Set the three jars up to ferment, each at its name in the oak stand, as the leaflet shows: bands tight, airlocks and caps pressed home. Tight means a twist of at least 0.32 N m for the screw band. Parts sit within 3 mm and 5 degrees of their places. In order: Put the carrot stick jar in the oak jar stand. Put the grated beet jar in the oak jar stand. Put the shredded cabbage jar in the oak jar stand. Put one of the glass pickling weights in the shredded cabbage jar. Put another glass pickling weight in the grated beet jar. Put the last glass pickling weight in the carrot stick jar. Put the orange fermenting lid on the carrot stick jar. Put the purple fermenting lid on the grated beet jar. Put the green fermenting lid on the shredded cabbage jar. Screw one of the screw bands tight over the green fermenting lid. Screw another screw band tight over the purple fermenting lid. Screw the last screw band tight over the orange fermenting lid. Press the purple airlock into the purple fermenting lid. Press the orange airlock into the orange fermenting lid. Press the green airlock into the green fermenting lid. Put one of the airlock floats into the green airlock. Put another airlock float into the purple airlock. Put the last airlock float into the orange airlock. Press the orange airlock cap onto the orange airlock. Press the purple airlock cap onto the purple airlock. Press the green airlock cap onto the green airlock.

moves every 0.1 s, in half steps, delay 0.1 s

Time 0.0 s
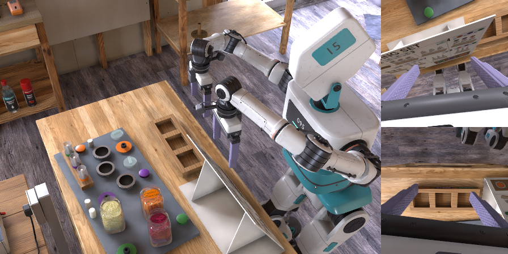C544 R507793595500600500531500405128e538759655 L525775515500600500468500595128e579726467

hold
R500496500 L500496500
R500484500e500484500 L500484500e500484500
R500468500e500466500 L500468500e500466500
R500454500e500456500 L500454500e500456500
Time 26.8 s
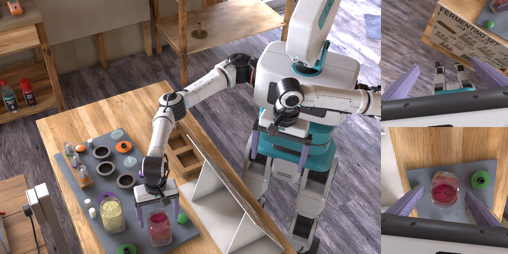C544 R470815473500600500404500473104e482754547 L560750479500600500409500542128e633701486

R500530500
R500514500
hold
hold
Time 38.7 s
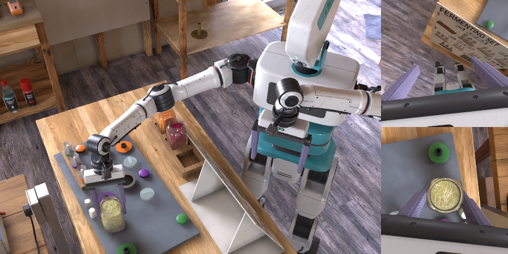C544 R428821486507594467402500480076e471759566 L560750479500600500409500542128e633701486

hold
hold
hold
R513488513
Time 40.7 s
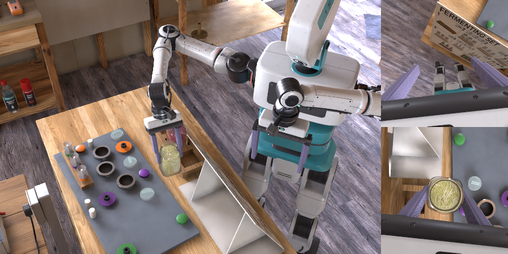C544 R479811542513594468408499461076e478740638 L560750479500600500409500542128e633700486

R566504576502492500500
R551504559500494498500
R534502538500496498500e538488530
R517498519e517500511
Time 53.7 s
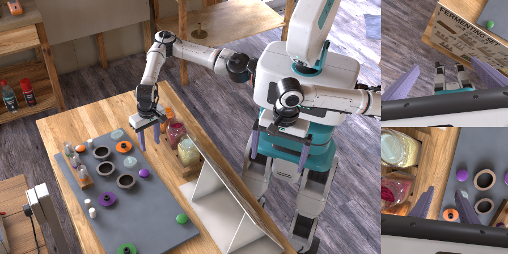C544 R456814558498600505417501444052e472744628 L560750479500600500409500542128e633700486

R426554496512532509500
R436546496510526507500
R452534497508518504500
R472522498504510504500
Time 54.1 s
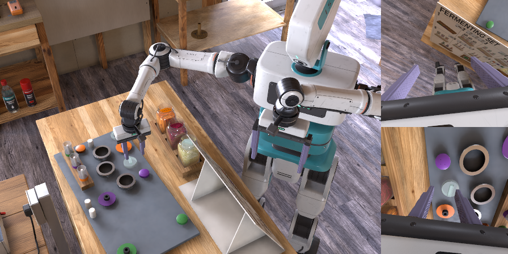C544 R440825558496599515407501464052e468752618 L560750479500600500409500542128e633700486

hold
R498500500500502502500
hold
hold
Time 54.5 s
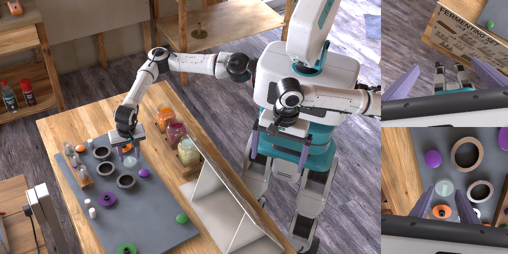C544 R437828558495598517405500469052e468754616 L560750479500600500409500542128e633700486

R498506504
R497514510500498500478
R500524508
R500528502
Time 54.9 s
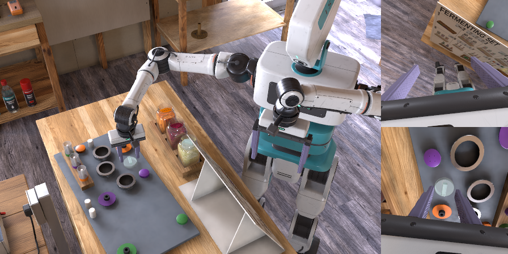C544 R436829558495598517405500469052e468754616 L560750479500600500409500542128e633701486

R500518500
R500506500
hold
R500500500500500500470
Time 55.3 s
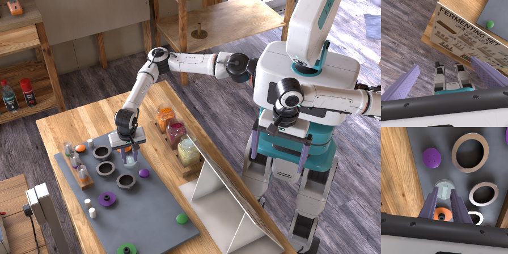C544 R436833559495598517405500468030e468754616 L560750479500600500409500542128e633701486

hold
hold
hold
R500498500
R500488500
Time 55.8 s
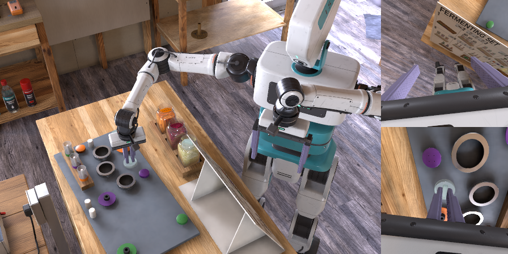C544 R436833559495598517405500468011e468754616 L560750479500600500409500542128e633701486

R500478500
R500474500
R500476500
R500486500
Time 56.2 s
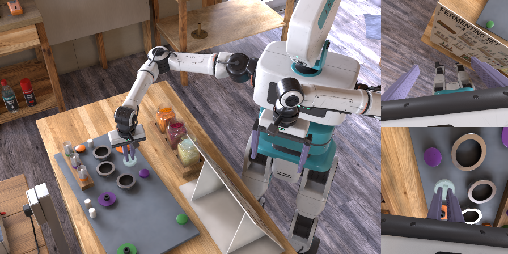C544 R436829559495598517405500468011e468753617 L560750479500600500409500542128e633701486

hold
hold
R512486507500504500500
R527470514500510500500
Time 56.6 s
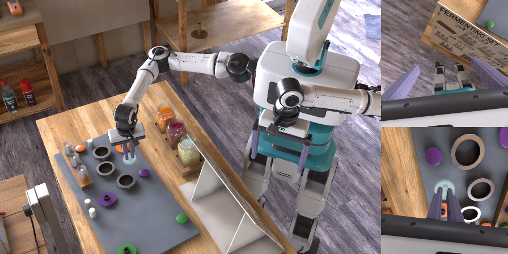C544 R436827559495598517405500468011e468753617 L560750479500600500409500542128e633701486

R545450525500516500500
R558436534500522500500
R566430536500526500500
R568428536500526498500
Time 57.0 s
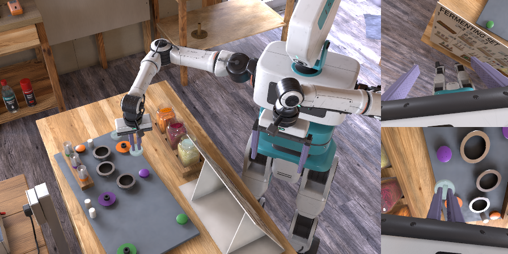C544 R445818564496598517402499480011e470747624 L560750479500600500409500542128e633701486

R568428538500526498500e521480543
R568432538500526498500
R570446538502526498500
R574462540502524496500
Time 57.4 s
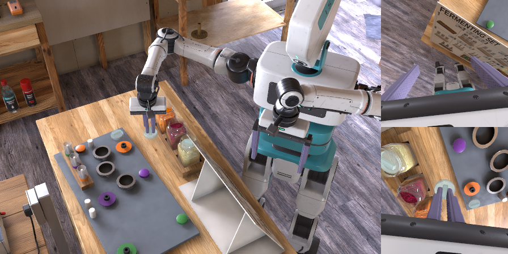C544 R460802572499599516400499499011e476742634 L560750479500600500409500542128e633701486

R579484545500524496500
R583500547500524498500
R568508536500520498500
R547506523500514498500
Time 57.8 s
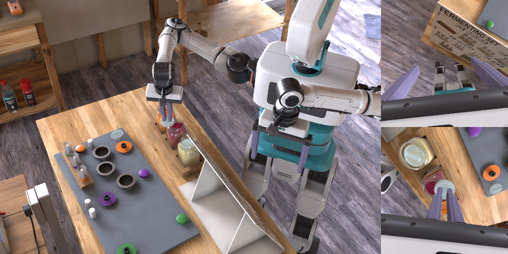C544 R477798581502599517401499517011e484737644 L560750479500600500409500542128e633701486

R523504511
hold
hold
hold
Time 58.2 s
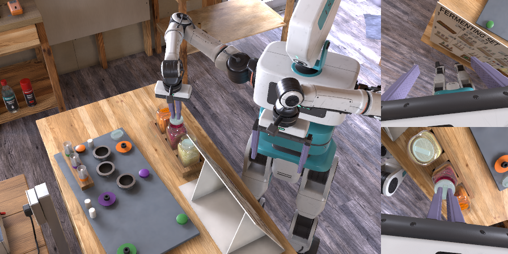C544 R483799584504599517403500523011e487735648 L560750479500600500409500542128e633701486

R500506500
R500512500
R498518500
R498526500
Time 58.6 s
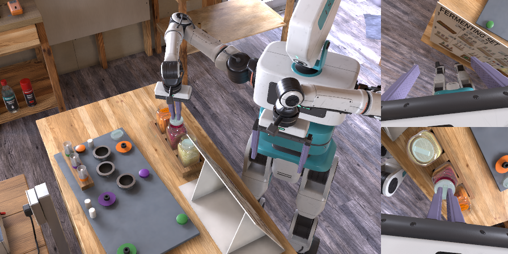C544 R483800584504598517403500523011e487735648 L560750479500600500409500542128e633701486

R500536500
R500542500
R500534500
R500520500
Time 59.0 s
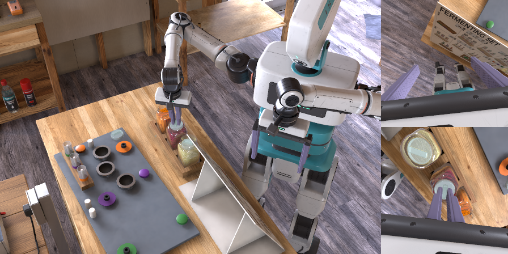C544 R483808585504598517403500523011e487734648 L560750479500600500409500542128e633701486

R500508500
hold
hold
R500500500500500500514
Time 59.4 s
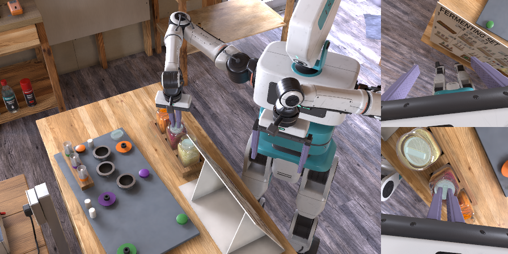C544 R483810585504599517403500523011e487734647 L560750479500600500409500542128e633701486

R500500500500500500511
hold
hold
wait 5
R500490500
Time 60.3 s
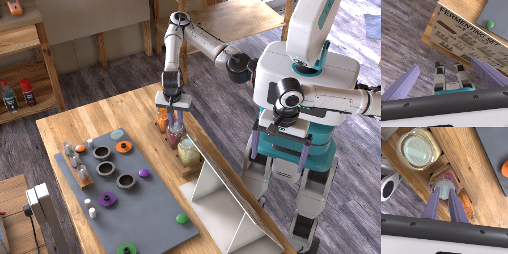C544 R483810585504599517403500523022e487734647 L560750479500600500409500542128e633701486

R500478500e500508500
R500462500
R498452500500502500500
R488454503500506500500
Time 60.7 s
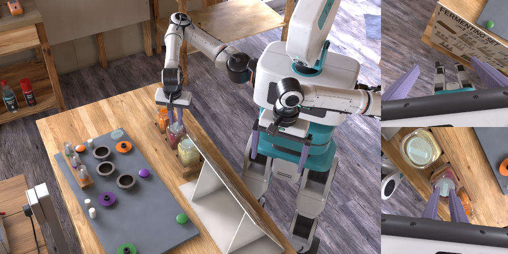C544 R483806584504599516403500523022e487735648 L560750479500600500409500542128e633701486

R474464506500512500500
R451486511498516500500
R431504516498518500530
R415516519498520502500
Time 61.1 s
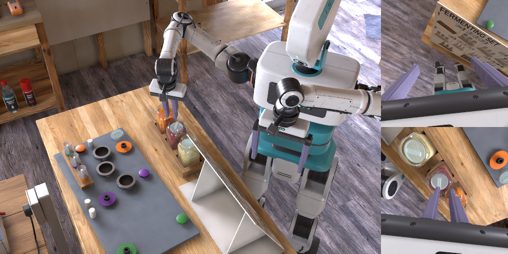C544 R477798586505599515405500531022e489734649 L560750479500600500409500542128e633701486

R407522518498520502500e492506494
R407534520498522504500e490512493
R411544519498522504500e488510491
R415552519498520504500e483506483
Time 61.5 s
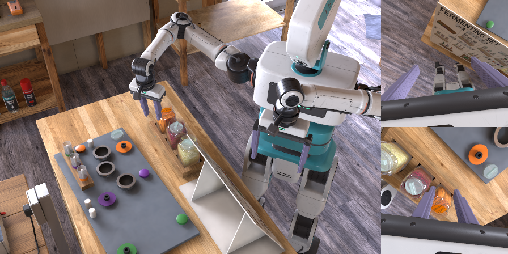C544 R457803590507599512411501546053e487735648 L560750479500600500409500542128e633701486

R415556519498520504500
R415558517498522504500
R415558517498522506500
R415556517498520506500
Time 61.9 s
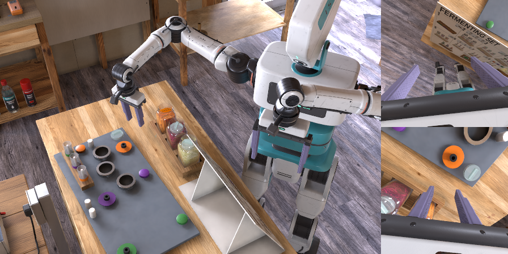C544 R439815594508599509420501560052e483737643 L560750479500600500409500542128e633701486

R419554517498520504500
R437544512498516504500
R457530507498510504500
R480514503500504504500
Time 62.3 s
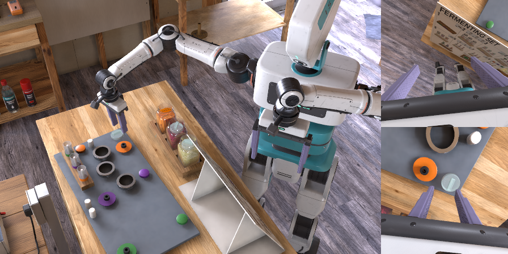C544 R422826598508599506429501571052e477742636 L560750479500600500409500542128e633701486

hold
hold
hold
R496506500500520500500
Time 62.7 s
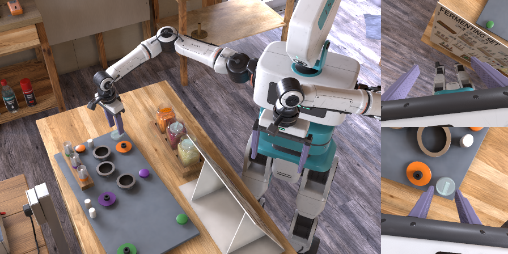C544 R420828598506600506431500572052e476742635 L560750479500600500409500542128e633701486

R494514500500536500478
R496524500500526500500
R498528500500508500460
R500518500500500500460
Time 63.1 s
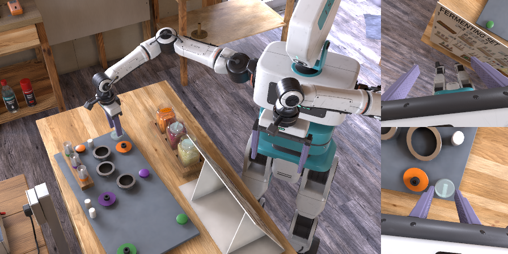C544 R419831598507600505444500583040e475743633 L560750479500600500409500542128e633701486

hold
R500502500
R500500500
R500492500
R500480500
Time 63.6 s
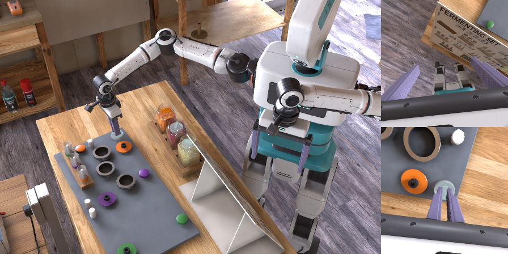C544 R419833598508600505444500583011e475744633 L560750479500600500409500542128e633701486

R500474500
R500474500
R500484500
hold
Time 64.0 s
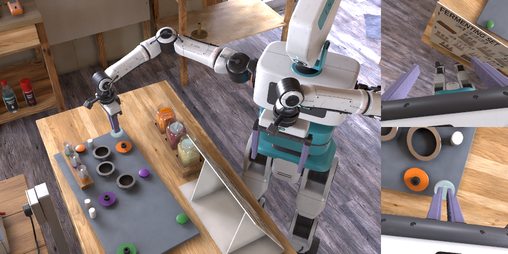C544 R419828598507600505444500583011e475743634 L560750479500600500409500542128e633701486

hold
R514486503500498500500
R530470506500496500500e518490529
R548450509500494500500
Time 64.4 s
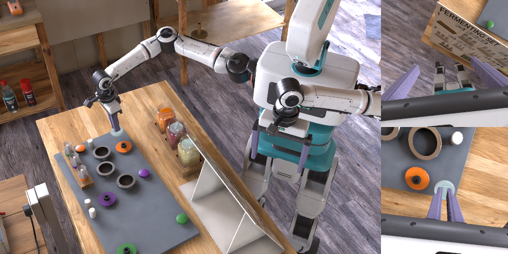C544 R420827598507600505444500583011e476742635 L560750479500600500409500542128e633701486

R563436512500492500500
R571428514500490498500
R573424512500490498500
R575426513500490498500
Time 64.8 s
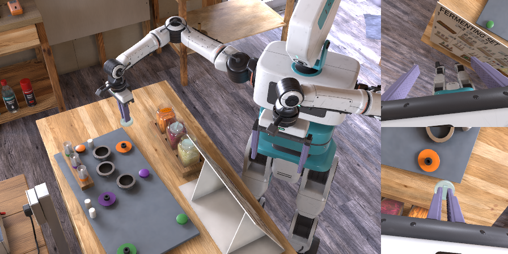C544 R432814601506600506439499579011e485736646 L560750479500600500409500542128e633700486

R575430515500490498500
R577446515498492496500
R583466513500492496500e552490537
R591486515500490498500e560494538
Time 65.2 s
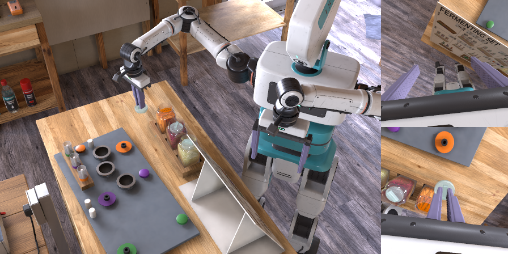C544 R449799604505600506433499574011e496731655 L560750479500600500409500542128e633700486

R593502518500490498500e566494538
R577508513500492498500e550500527
R554506507e535500518
R526502504500498496500e516496507
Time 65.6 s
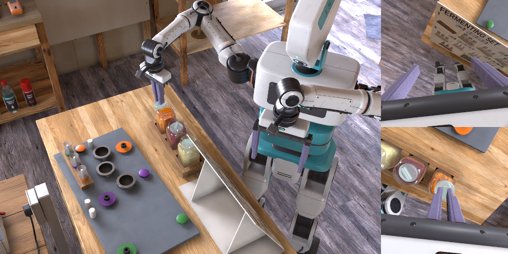C544 R468798607505600507428499569011e509730663 L560750479500600500409500542128e633701486

hold
R500500500
hold
R500500500
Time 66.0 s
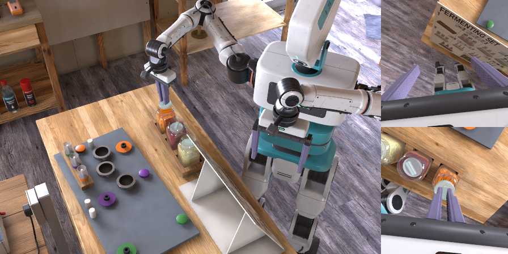C544 R471799608507600507427500569011e511730664 L560750479500600500409500542128e633701486

R500506500
R500512500
R500520500
R500526500
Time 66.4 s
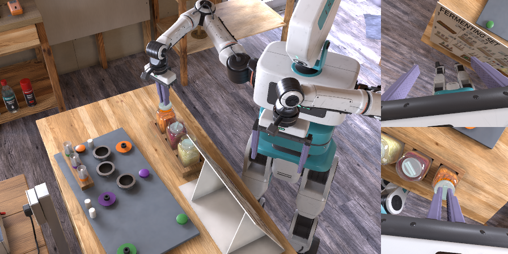C544 R471801608507600507427500569011e511730664 L560750479500600500409500542128e633701486

R500536500
R498542500
R500534500
R500520500
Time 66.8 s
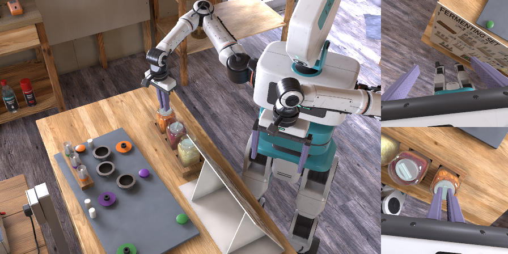C544 R471809608507600507427500569011e510730663 L560750479500600500409500542128e633701486

R500508500
hold
hold
R500504500500500500515
R500504500500500502511
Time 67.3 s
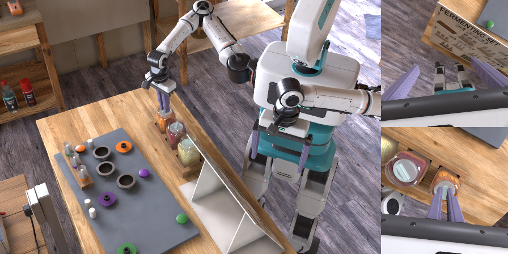C544 R471810608506600507427500569011e510730663 L560750479500600500409500542128e633701486

hold
hold
hold
hold
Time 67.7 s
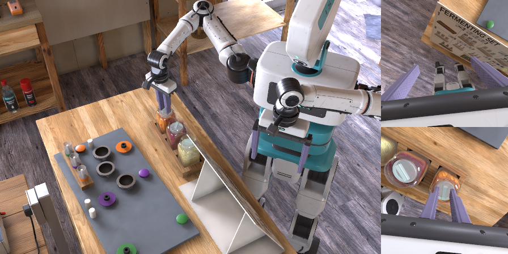C544 R471811608506600507427500569026e510730663 L560750479500600500409500542128e633701486

R500498500
hold
R500498500
R500490500e502506502
R500478500
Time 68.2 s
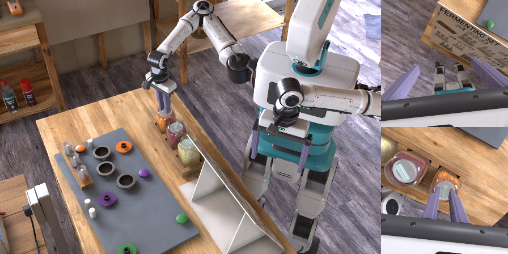C544 R471811608506600507427499569022e510730663 L560750479500600500409500542128e633701486

R500462500
R498452500
R488456493498500500500
R477466485
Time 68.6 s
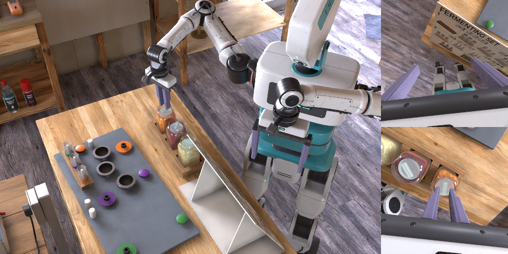C544 R471803608505600507427499569022e511730664 L560750479500600500409500542128e633701486

R458488471498500500500
R440510462498500502540e440514470
R429528456498500504500
R425540453498500504500
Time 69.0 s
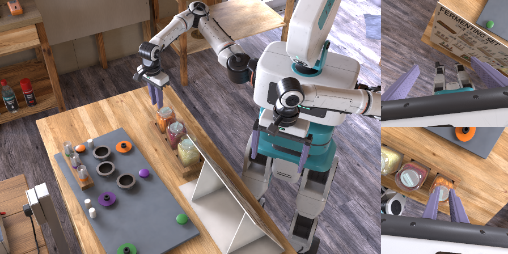C544 R462800602505600505427500569022e503731659 L560750479500600500409500542128e633701486

R427554456498500504500
R430564458498500504500
R432566460496500504500
R434566460496500506500
